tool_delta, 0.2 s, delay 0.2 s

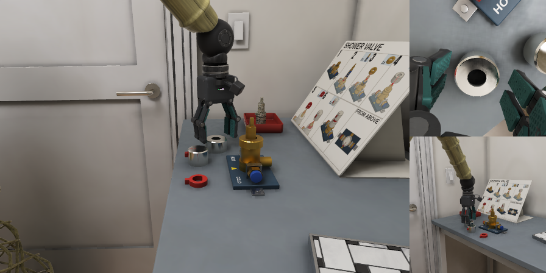R 26 231 687, 1 100 0, -90 1 -43, 75. Base. Camera 278, 0 33 94, 100 1 0

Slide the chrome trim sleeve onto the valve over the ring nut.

R499499523500500500500 B500500500
